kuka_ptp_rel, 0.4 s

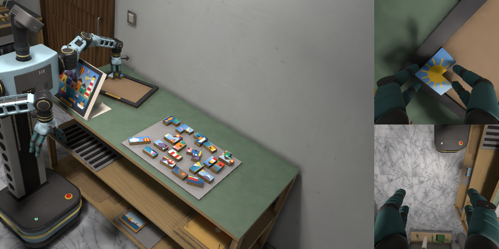R joints 113 47 -97 101 -73 97 144, 461 -191 290, 0 0 -100, 0 100 0, 112, tips 19 -66 131, 19 66 131, -19 66 131, -19 -66 131. L joints 91 129 -119 47 -70 69 -120, -84 755 48, 0 0 -100, 82 -57 0, 62, tips 18 37 131, 19 -41 131, -19 -40 131, -19 39 131. Torso joints 698. Base. Camera 1455 -839 1301, -39 70 -59, 81 57 15

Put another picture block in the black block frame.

R: PTP_REL {A1 -0.19, A2 0.02, A3 -0.12, A4 0.13, A5 -0.17, A6 -0.25, A7 0.05}
L: PTP_REL {A1 -7.56, A2 6.37, A3 5.84, A4 23.74, A5 -4.80, A6 -3.60, A7 16.75}
L: GRIP(48.5)
L: SET_thumb({thumb_x 0.0, thumb_y -3.1, thumb_z 0.0})
L: SET_index({index_x 0.0, index_y 4.0, index_z -0.4})
L: SET_middle({middle_x 0.0, middle_y 4.2, middle_z -0.4})
L: SET_ring({ring_x 0.0, ring_y -4.3, ring_z -0.4})
SET_torso({t1 2.1})
